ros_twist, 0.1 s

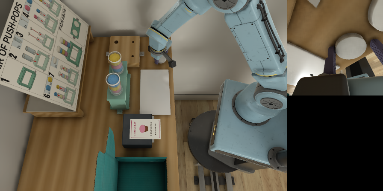R 503 -99 14, 0 0 -100, -36 -93 1, 65. Base. Camera 393 413 813, 14 -37 -92, -96 -30 -2

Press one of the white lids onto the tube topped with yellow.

twist: {linear: {x: 0.000, y: 0.000, z: 0.000}, angular: {x: 0.00, y: 0.00, z: 0.00}}
gripper: {position: 0.042}
cmd_vel: {linear: {x: 0.000, y: 0.000}, angular: {z: 0.00}}
